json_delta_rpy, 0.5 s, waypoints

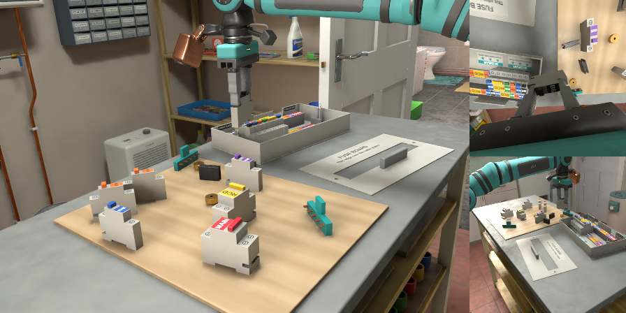R 876 139 164, 0 1 -100, -25 97 1, 42. Base. Camera 235 829 377, 65 -67 -35, -73 -68 -6

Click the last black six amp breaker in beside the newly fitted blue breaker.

{"arm": {"position": {"x": 13.9, "y": -72.7, "z": 0.0}, "rotation": {"roll": -0.2, "pitch": -0.2, "yaw": -40.7}, "grip": 0.30}}
